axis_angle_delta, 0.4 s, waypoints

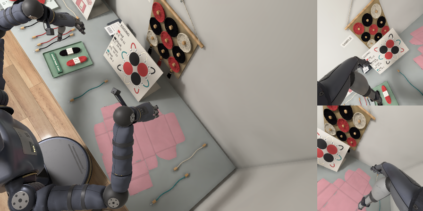R 599 -134 1245, -1 6 -100, 100 -1 -1, 96, tips 15 -12 123, 21 106 124, 4 106 125, -13 107 122, -28 104 102. L 490 365 1240, 0 0 -100, -100 0 0, 96, tips 15 12 123, 21 -106 124, 4 -106 125, -13 -107 122, -28 -104 102. Camera 382 -348 2169, 31 21 -93, 85 -49 17

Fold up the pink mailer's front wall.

right position: -0.4 7.3 -6.2; rotation: 0.94 0.30 -0.18 27.1
left position: 0.0 0.0 0.0
